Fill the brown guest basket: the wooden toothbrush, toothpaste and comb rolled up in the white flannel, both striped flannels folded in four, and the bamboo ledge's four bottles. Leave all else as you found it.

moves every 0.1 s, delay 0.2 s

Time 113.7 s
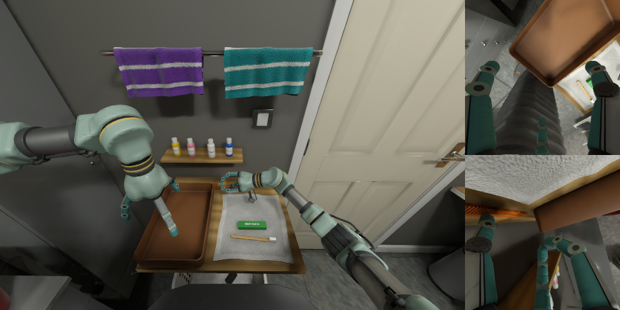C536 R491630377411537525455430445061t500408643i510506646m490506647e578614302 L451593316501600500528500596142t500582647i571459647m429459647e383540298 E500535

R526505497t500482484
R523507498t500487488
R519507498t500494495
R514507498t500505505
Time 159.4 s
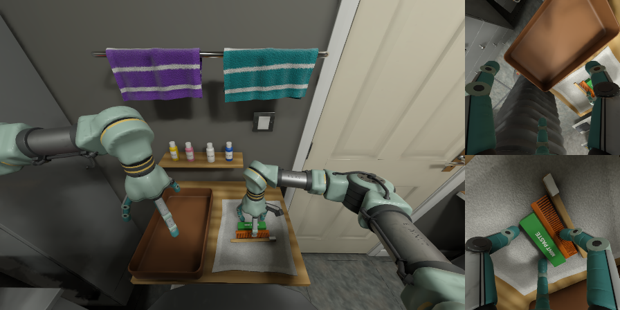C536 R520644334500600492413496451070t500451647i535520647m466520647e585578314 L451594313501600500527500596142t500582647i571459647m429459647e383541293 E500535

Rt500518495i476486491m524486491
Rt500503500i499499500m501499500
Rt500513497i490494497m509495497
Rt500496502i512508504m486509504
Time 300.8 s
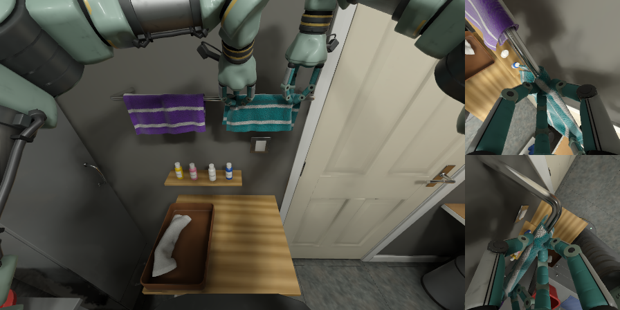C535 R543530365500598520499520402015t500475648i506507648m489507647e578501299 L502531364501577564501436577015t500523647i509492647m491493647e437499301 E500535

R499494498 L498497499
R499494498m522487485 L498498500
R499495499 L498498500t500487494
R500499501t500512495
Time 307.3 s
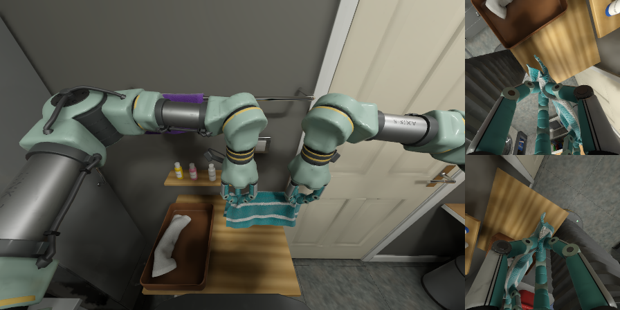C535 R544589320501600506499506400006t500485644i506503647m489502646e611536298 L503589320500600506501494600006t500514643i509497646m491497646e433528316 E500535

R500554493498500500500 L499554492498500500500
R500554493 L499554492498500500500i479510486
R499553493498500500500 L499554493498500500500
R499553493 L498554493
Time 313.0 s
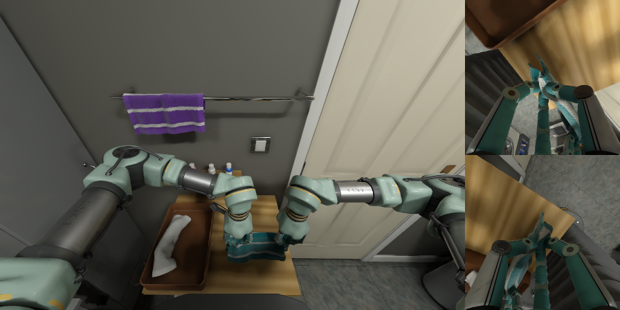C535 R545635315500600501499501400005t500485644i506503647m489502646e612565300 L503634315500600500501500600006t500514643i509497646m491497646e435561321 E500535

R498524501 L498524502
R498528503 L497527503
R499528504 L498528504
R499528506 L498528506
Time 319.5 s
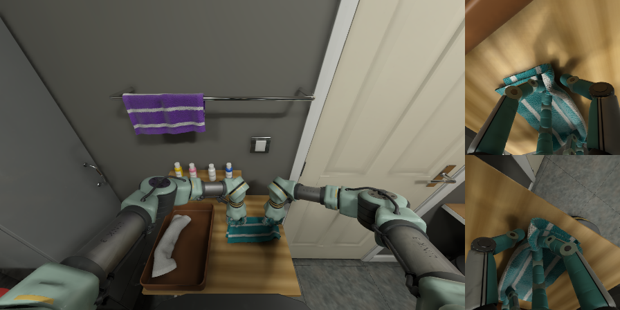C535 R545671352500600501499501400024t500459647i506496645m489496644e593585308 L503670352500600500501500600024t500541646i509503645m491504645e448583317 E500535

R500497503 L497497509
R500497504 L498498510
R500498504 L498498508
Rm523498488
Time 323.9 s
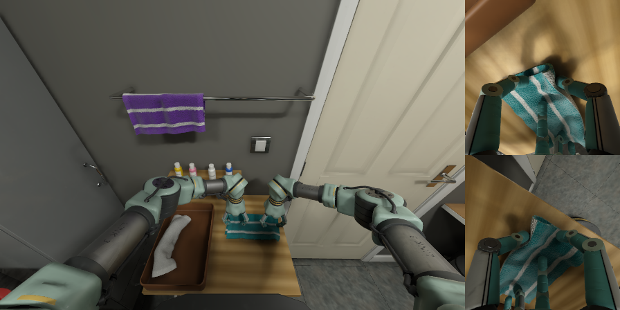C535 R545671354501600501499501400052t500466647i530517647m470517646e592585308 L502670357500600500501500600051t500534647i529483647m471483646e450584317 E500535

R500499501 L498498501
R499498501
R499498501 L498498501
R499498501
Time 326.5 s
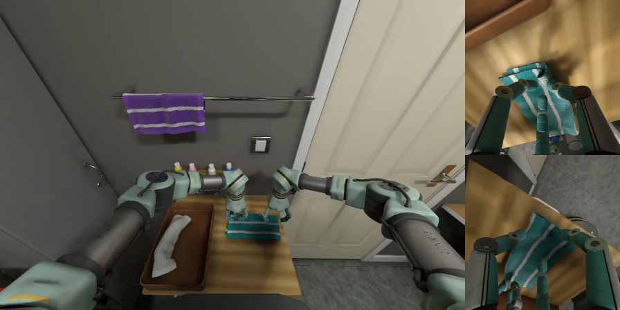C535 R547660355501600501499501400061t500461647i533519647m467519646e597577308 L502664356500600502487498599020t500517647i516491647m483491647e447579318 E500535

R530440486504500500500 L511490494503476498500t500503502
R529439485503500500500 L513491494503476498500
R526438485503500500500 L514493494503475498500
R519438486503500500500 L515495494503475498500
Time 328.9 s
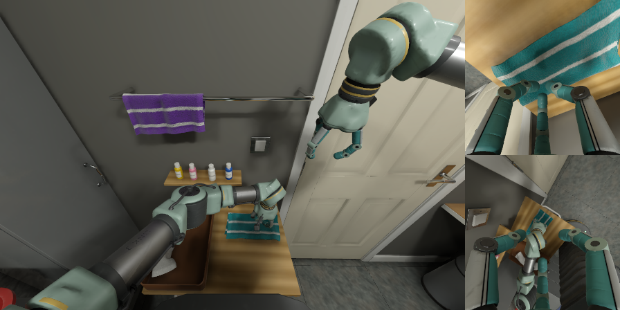C535 R560557337501598521499521402061t500461647i534519647m467519646e615520287 L533661351500599517400500501013t500515647i513493647m487493646e470587313 E500535

hold
hold
R498498498
hold
R498498499
R498498499
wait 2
Lt500506499i498501500m503501500
hold
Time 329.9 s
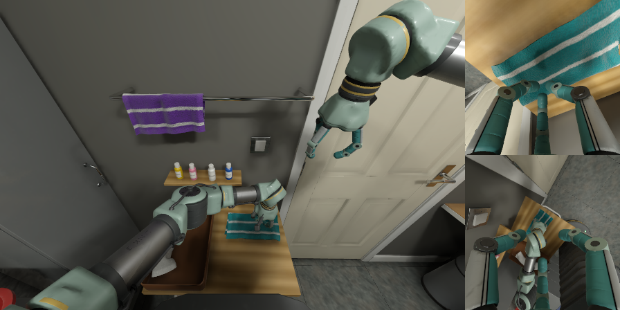C535 R560557337501598521499521402061t500461647i534519647m467519646e615519287 L533661351500598517400500501013t500515647i513493647m487493646e470587313 E500535

Lt500515504
Lt500515503m501501500
Lt500515503
Lt500515502
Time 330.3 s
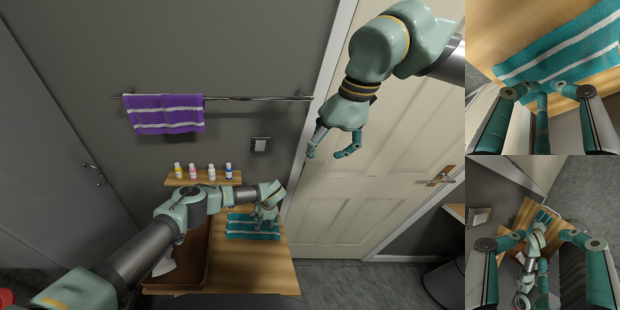C535 R560557337501598521499521402061t500461647i534519647m467519646e615519287 L533661351500598517400500501018t500526649i511494647m490494646e470587313 E500535

Lt500515501i499500500
Lt500515500
Lt500513499
Lt500513498
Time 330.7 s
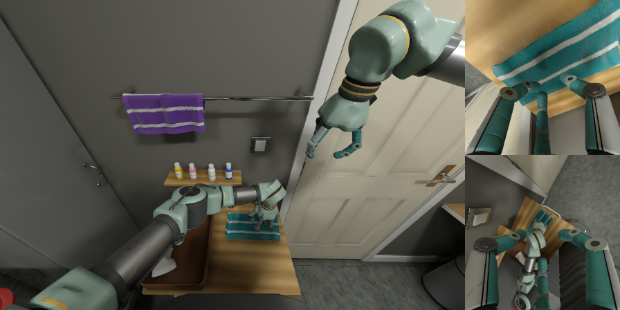C535 R560557337501598521499521402061t500461647i534519647m467519646e615519287 L533661351500598517400500501030t500545651i510494647m490494646e470587313 E500535

Lt500512498
Lt500512497
Lt500510497
Lt500506498
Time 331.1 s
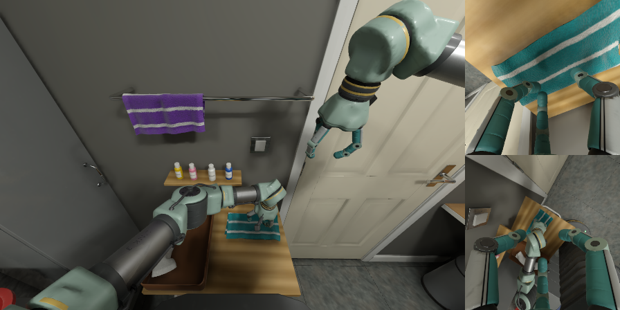C535 R560557337501598521499521402061t500461647i534519647m467519646e615519287 L533661351500598517400500501040t500561649i510494647m490494646e470587313 E500535

L499499499t500501499
L499505499
L500513500
L500519501
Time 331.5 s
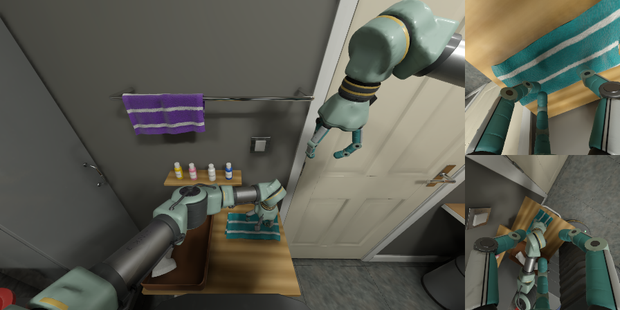C535 R560557337501598521499521402061t500461647i534519647m467519646e615519287 L533661351500598517400500501045t500568646i510494647m490494646e470587313 E500535

L500522501
L500522501
L500521501
L499515500
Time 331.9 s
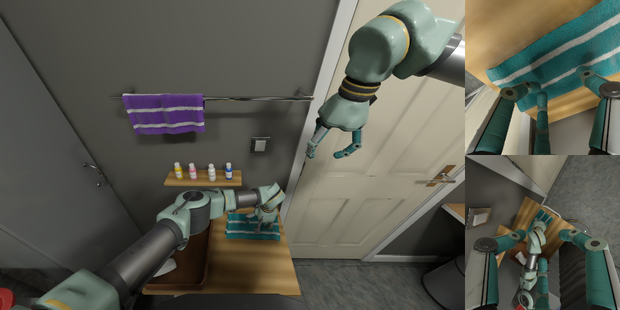C535 R560557337501598521499521402061t500461647i534519647m467519646e615519287 L533667351500599517400500501044t500567646i510494647m490494646e472590311 E500535

L499508499
L499502499
hold
hold
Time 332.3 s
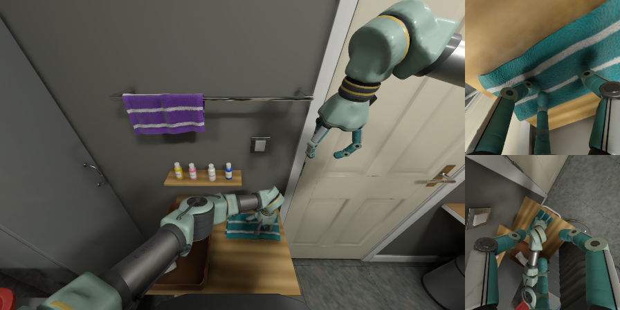C535 R560557337501598521499521402061t500461647i534519647m467519646e614519287 L534672352500599517400500501044t500568646i509494646m490494646e474593309 E500535

hold
Lt500472500
Lt500477502
Lt500479502
Lt500484501
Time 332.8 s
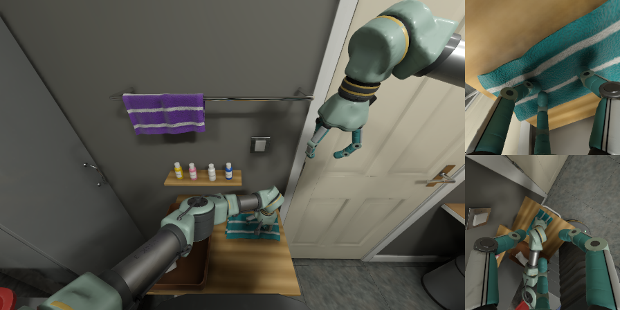C535 R560557337501598521499521402061t500461647i534519647m467519646e615519287 L534672352500598517400500501043t500567646i509495646m490494646e475593309 E500535

Lt500483500
Lt500482499
Lt500482498
Lt500483498
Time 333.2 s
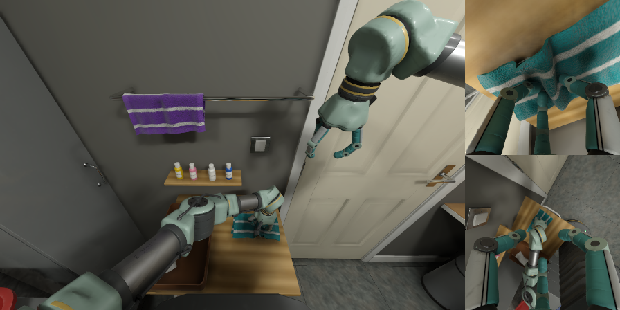C535 R560557337501598521499521402061t500461647i534519647m467519646e615520288 L534672352500598517400499501023t500537649i509494646m490494646e475593309 E500535

Lt500483497
Lt500482495
Lt500481494
Lt500481493
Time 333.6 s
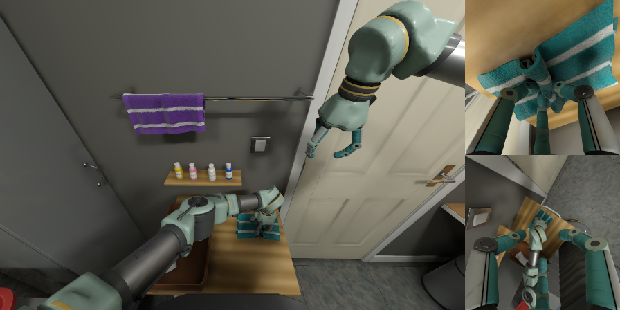C535 R560557337501598521499521402061t500461647i534519647m467519646e615520287 L534672352500598517400499501012t500519648i509494646m490494646e475593309 E500535

hold
hold
L499498498
L499495497
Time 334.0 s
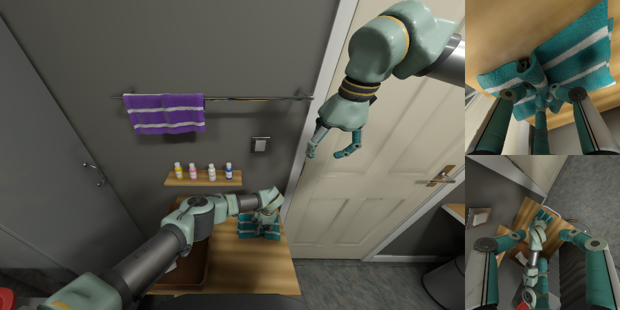C535 R560557337501598521499521402061t500461647i534519647m467519646e615520287 L534672352500598518400500501010t500512648i508490646m491490647e475593309 E500535

L499489497
L498484496
L497477496
L495472495
L491466493
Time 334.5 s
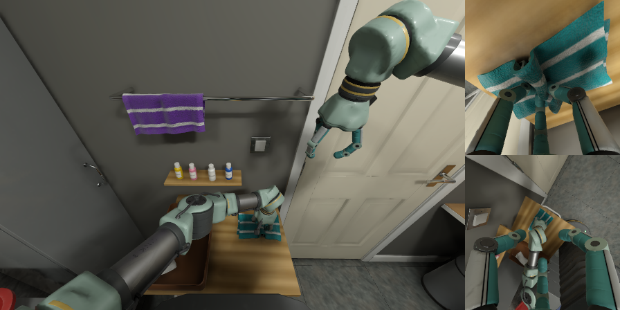C535 R560557337501598521499521402061t500461647i534519647m467519646e615519287 L534670352500598517400500501010t500511647i508489647m490489647e473592309 E500535

L488460492
L483457490
L479456489
L475462489
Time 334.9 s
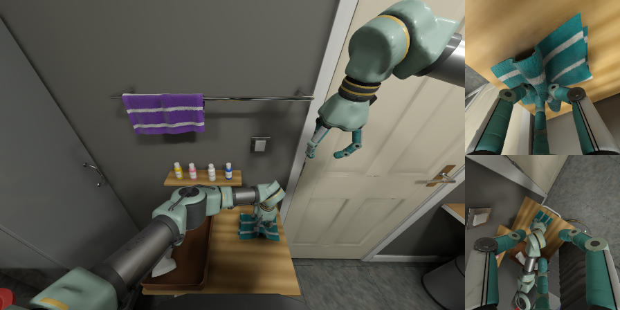C535 R560557337501598521499521402061t500461647i534519647m467519646e614519287 L532661350500598518400500501011t500511647i508489647m490489647e468587313 E500535

L472469489
L468477489
L465482490
L460486490
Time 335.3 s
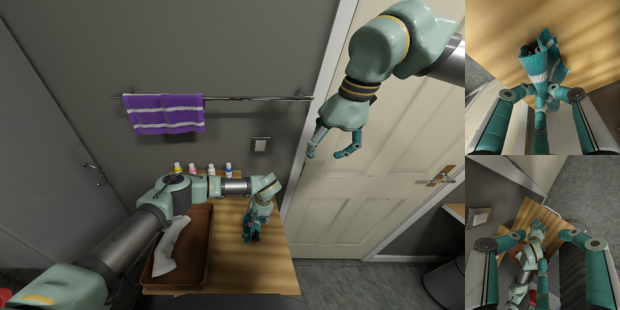C535 R560557337501598521499521402061t500461647i534519647m467519646e615519287 L526649347500598518400500501011t500511647i508489647m490489647e458580317 E500535

L457488491
L455491491
L456493492
L462495493
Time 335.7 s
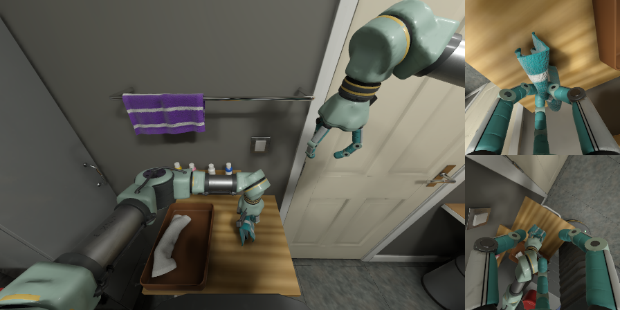C535 R560557337501598521499521402061t500461647i534519647m467519646e615519287 L515645345500598518400500501011t500511647i508489647m490489647e446577319 E500535

L469497494
L480498496
hold
hold
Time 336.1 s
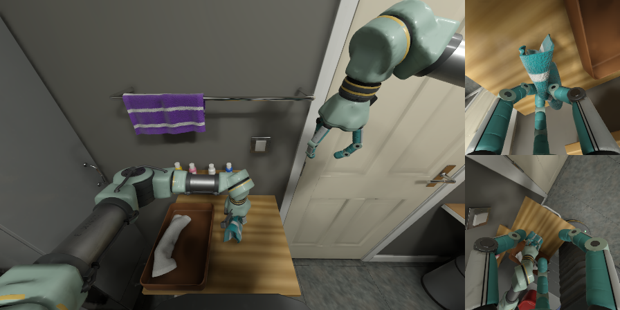C535 R560557337501598521499521402061t500461647i534519647m467519646e615520287 L503643343500598518400500501011t500511647i509489647m490489647e434575319 E500535

hold
hold
hold
hold
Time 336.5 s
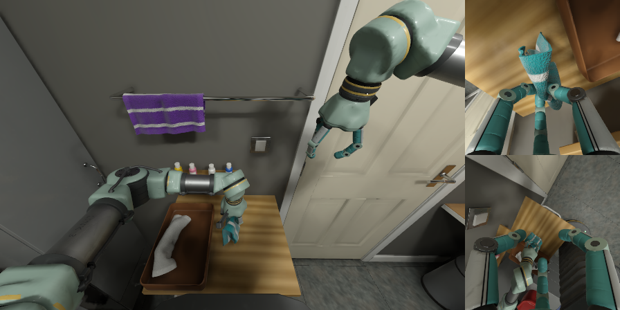C535 R560557337501598521499521402061t500461647i534519647m467519646e615520287 L500643342500598517400500501011t500511647i509489647m490489647e432575318 E500535

hold
hold
hold
hold
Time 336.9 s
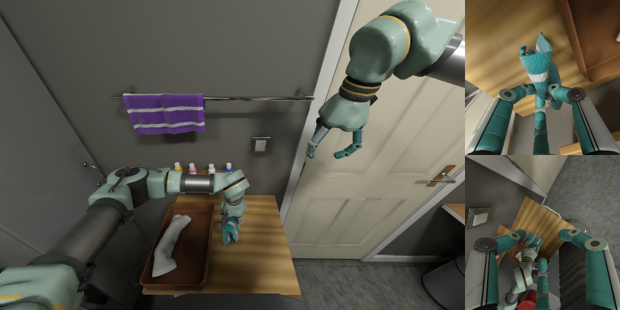C535 R560557337501598521499521402061t500461647i534519647m467519646e615520287 L500643342500598517400500501011t500511647i508489647m490489647e432575318 E500535

hold
hold
hold
hold
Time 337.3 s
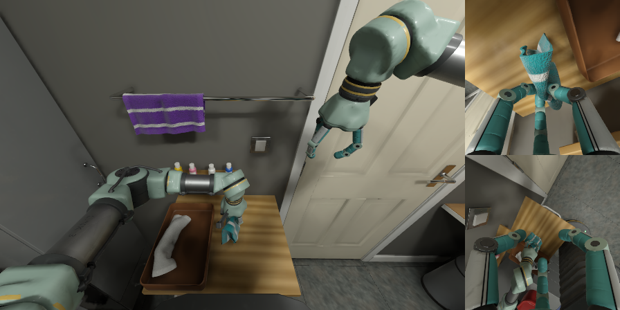C535 R560557337501598521499521402061t500461647i534519647m467519646e615520287 L500643342500598517400500501011t500511647i509489647m490489647e432575318 E500535

hold
hold
hold
hold
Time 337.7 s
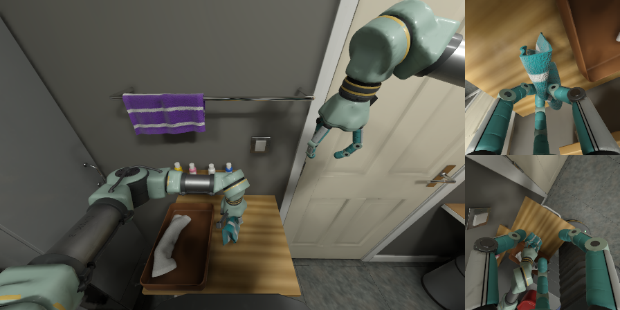C535 R560557337501598521499521402061t500461647i534519647m467519646e615520287 L500643342500598517400500501011t500511647i509489647m490489647e432575318 E500535

hold
L494499498
L489501498
L480503497
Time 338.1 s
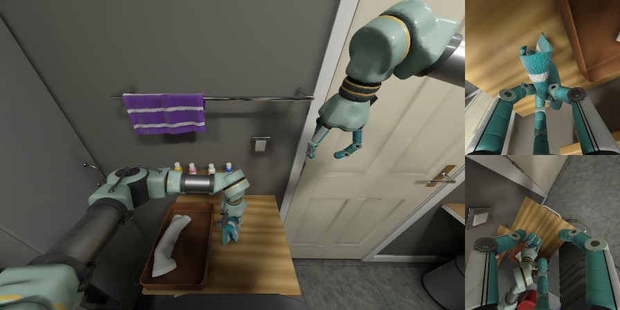C535 R560557337501598521499521402061t500461647i534519647m467519646e615520287 L500643342500598517400500501011t500511647i509489647m490489647e432575318 E500535

L474505497
L470505497
L468506498
L468506498
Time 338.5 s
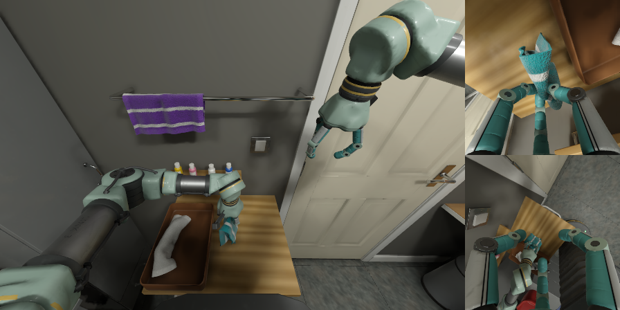C535 R560557337501598521499521402061t500461647i534519647m467519646e615520287 L496644342500598517400500501011t500511647i508489647m490489647e427576318 E500535

L468507498
L468506499
L468506499
L468506499
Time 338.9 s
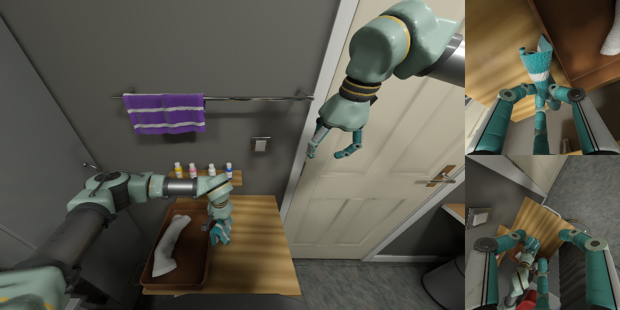C535 R560557337501598521499521402061t500461647i534519647m467519646e615520287 L487646342500598517400500501011t500511647i509489647m490489647e419577315 E500535

L468507499
L468507499
L468508499
L468508499
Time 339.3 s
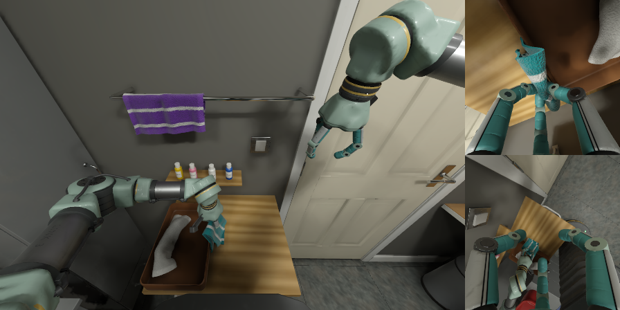C535 R560557337501598521499521402061t500461647i534519647m467519646e615520287 L477649342500598517400500501011t500511647i508489647m490489647e411578312 E500535

L469509499
L469510499
L470512499
L471513499
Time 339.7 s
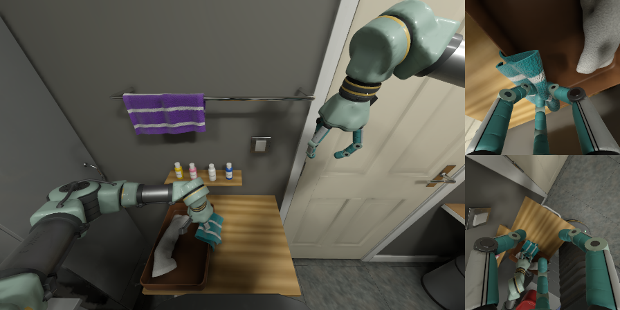C535 R560557337501598521499521402061t500461647i534519647m467519646e615520287 L468651342500598517400500501011t500511647i508489647m490489647e403579308 E500535

L472515500
L473517500
L475519499
L479520499
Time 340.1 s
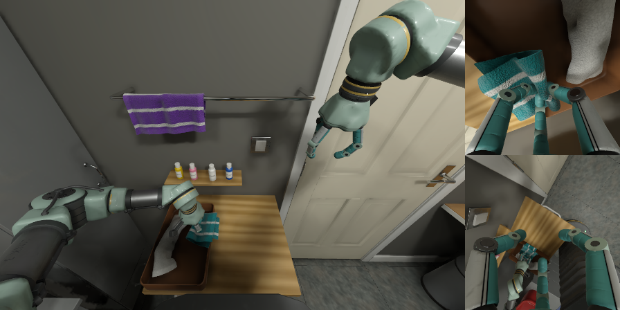C535 R560557337501598521499521402061t500461647i534519647m467519646e615520287 L459656342500598517400500501011t500511647i508489647m490489647e396581303 E500535

L483520499
L488518499
L492514499
L496509499
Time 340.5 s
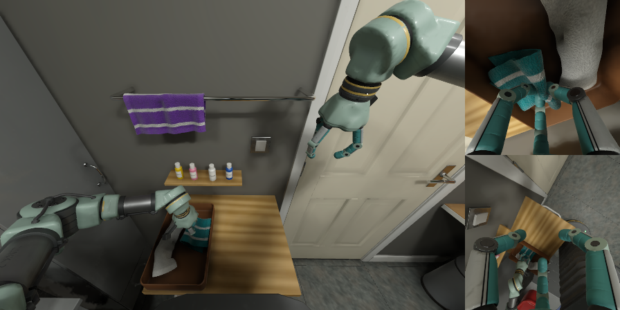C535 R560557337501598521499521402061t500461647i534519647m467519646e615520287 L452662342500598517400500501011t500511647i509488647m490489647e393584300 E500535

L498504499
hold
hold
hold
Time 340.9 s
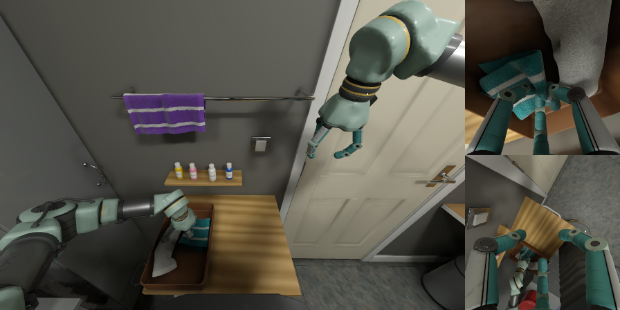C535 R560557337501598521499521402061t500461647i534519647m467519646e615520287 L450666342500598517400500501011t500511647i509488647m490489647e392586298 E500535

hold
hold
L501499499
hold
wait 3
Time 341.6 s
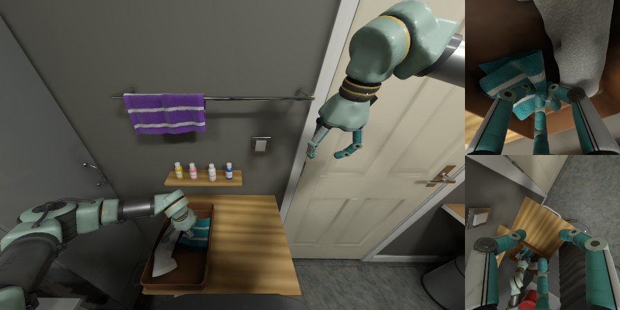C535 R560557337501598521499521402061t500461647i534519647m467519646e615520287 L451666342500598517400500501011t500511647i509488647m490489647e392586298 E500535

hold
hold
L500502499
L499505499
L499505499
L499503499
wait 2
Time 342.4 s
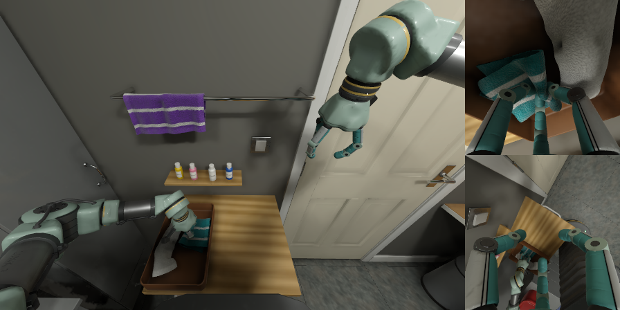C535 R560557337501598521499521402061t500461647i534519647m467519646e615520287 L450667342500598517400500501011t500511647i509488647m490489647e392587298 E500535

hold
hold
Lt500509498
hold
Lt500509498
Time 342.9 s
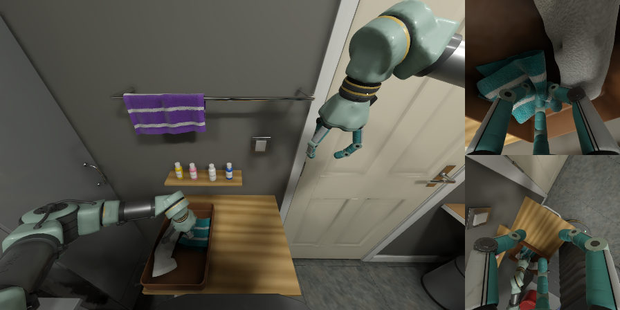C535 R560557337501598521499521402061t500461647i534519647m467519646e615520287 L450668342500598517400500501011t500511647i509489647m490489647e392587298 E500535

Lt500514500
Lt500513501
hold
hold
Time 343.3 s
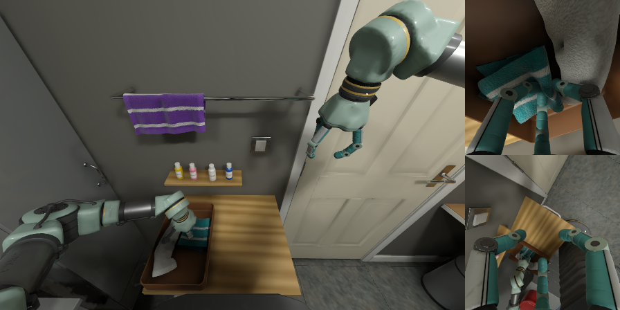C535 R560557337501598521499521402061t500461647i534519647m467519646e615520287 L450668342500598517400500501018t500527646i509493646m490494647e392587298 E500535

hold
hold
hold
hold
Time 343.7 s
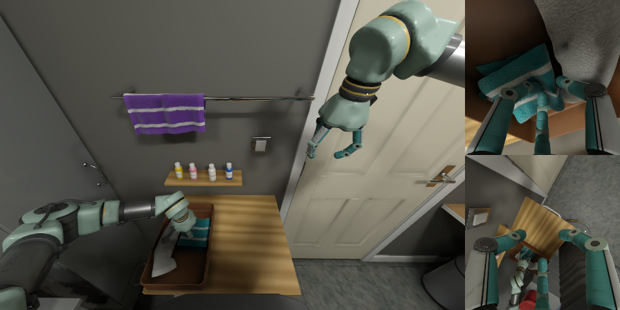C535 R560557337501598521499521402061t500461647i534519647m467519646e615520287 L450668342500598517400500501022t500534647i509493646m490494647e392587298 E500535

hold
hold
hold
hold
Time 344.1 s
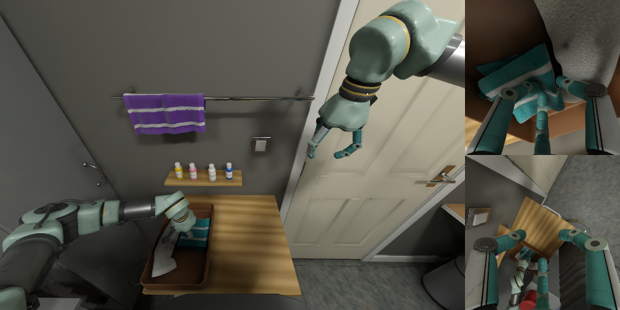C535 R560557337501598521499521402061t500461647i534519647m467519646e615520287 L450668342500598517400500501022t500534647i509493646m490494647e392587298 E500535

hold
hold
hold
hold
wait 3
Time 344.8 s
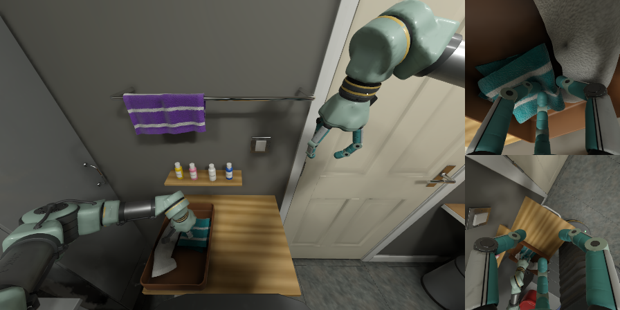C535 R560557337501598521499521402061t500461647i534519647m467519646e615520287 L450668342500598517400500501022t500534647i509493646m490494647e392587298 E500535

hold
hold
hold
hold
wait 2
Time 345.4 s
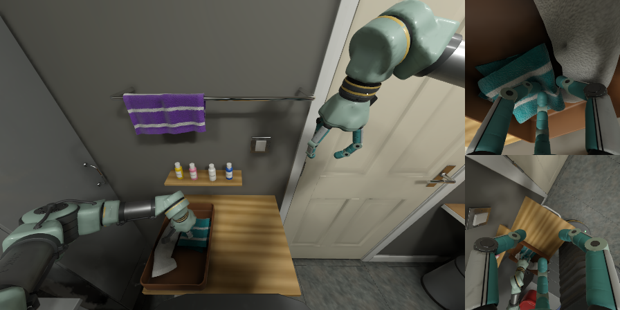C535 R560557337501598521499521402061t500461647i534519647m467519646e615520287 L450668342500598517400500501022t500534647i509493646m490494647e392587298 E500535

hold
hold
hold
hold
hold
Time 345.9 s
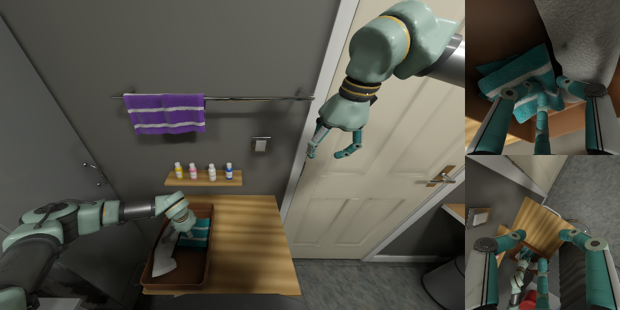C535 R560557337501598521499521402061t500461647i534519647m467519646e615520287 L450668342500598517400500501022t500534647i509493646m490494647e392587298 E500535

hold
hold
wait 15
L500496499t500495500i517492500m486492500
L500491499t500503500i528486499m478488500
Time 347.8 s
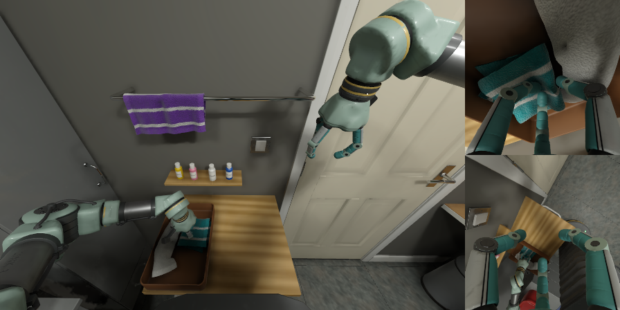C535 R560557337501598521499521402061t500461647i534519647m467519646e615520287 L450668342500598517400500501022t500534647i509493646m490494647e392587298 E500535

L500484498t500506500i532483498m478488500e499489504
L501477497i526486497m486492500
L501471496i510494499
L500466496500501500500i497501501
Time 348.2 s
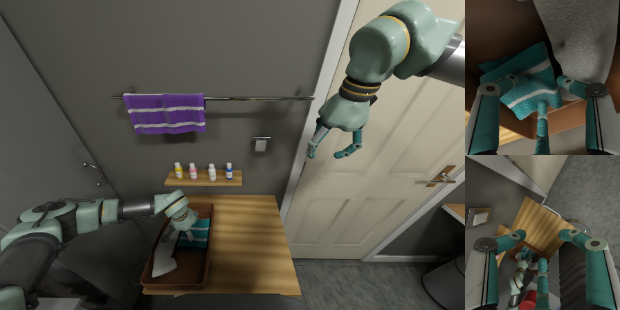C535 R560557337501598521499521402061t500461647i534519647m467519646e615520287 L450665342500598517400500501059t500537647i536480646m470483647e392586298 E500535

L499462495500504501500i491504502
L498459495500507501500i492504502
L497455493500510502500
L496453492500511502500
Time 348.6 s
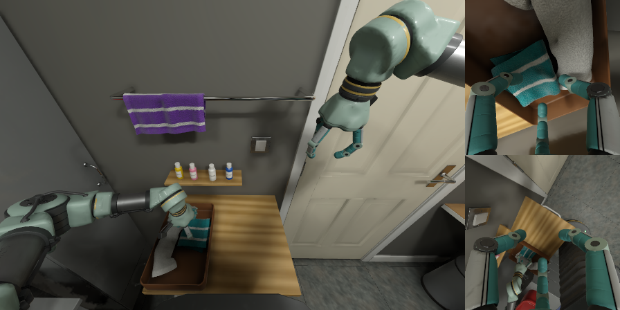C535 R560556337501598521499521402061t500461647i534519647m467519646e615520287 L450656341500598518400500503064t500539647i537479646m466481647e390580299 E500535

L495452491500511502500
L495454490500510502500
L495460491500508502500e492473498
L495468492499506501500e496478499
